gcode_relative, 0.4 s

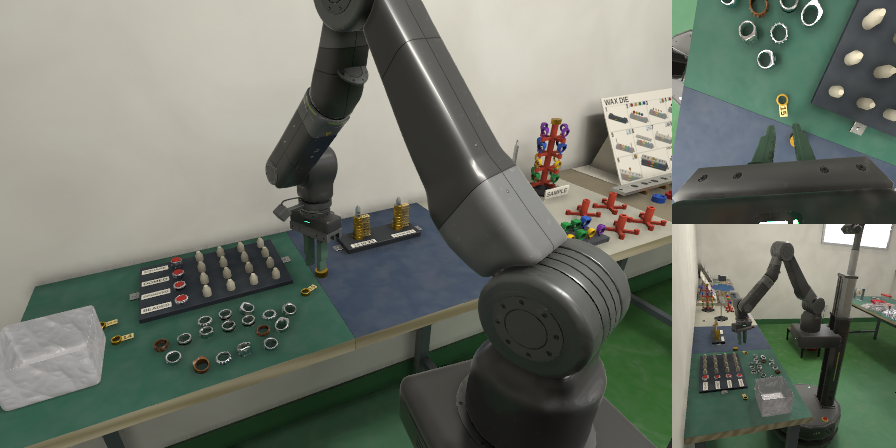R 530 169 863, -5 6 -100, 83 55 -1, 24. Base. Camera -219 316 1358, 86 -22 -47, -27 -96 -3

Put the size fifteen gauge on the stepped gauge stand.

G91 G1 X-6.3 Y11.1 Z-22.9 A0.1 B-0.3 C0.5 S23.8
